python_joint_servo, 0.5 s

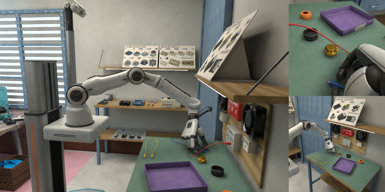R joints -16 66 57 -63 86 145, 791 36 784, 45 -15 -88, -59 -79 -16, 11, tips 24 43 155, 25 90 156, 9 61 105, -14 57 94, -31 55 84. Torso joints 517. Base. Camera 610 -1060 1297, -14 97 -18, 99 15 1
arm.servo_j([-0.278, 1.148, 0.996, -1.091, 1.501, 2.532])
arm.gripper.move(0.011)
arm.move_thumb(0.024, 0.043, 0.155)
arm.move_index(0.025, 0.090, 0.156)
arm.move_middle(0.009, 0.061, 0.105)
arm.move_ring(-0.014, 0.057, 0.094)
arm.move_little(-0.031, 0.055, 0.084)
torso.move(0.517)
base.move(0.000, 0.000, 0.000)

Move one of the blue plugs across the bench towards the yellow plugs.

arm.servo_j([-0.279, 1.157, 0.990, -1.090, 1.498, 2.535])
arm.gripper.move(0.004)
arm.move_thumb(0.024, 0.048, 0.155)
arm.move_index(0.025, 0.086, 0.157)
arm.move_middle(0.009, 0.062, 0.105)
arm.move_little(-0.030, 0.055, 0.084)
